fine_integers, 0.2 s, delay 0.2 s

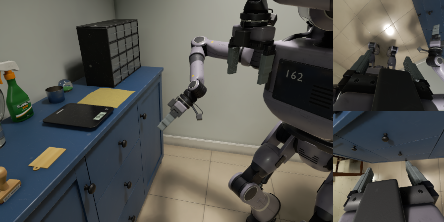R 488 -353 734, 72 -15 -68, -51 -77 -38, 94. L 402 -33 1025, 0 0 -100, 0 -100 0, 94. Camera 885 365 1210, -45 -77 -45, -86 51 -2
48842,-35291,73435,-25721,10016,-11973,9400,40234,-3270,102496,31409,5,-5,9400

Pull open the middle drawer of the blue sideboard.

47465,-36551,72670,-25404,12364,-11637,9400,40225,-3274,102468,31407,4,-4,9400
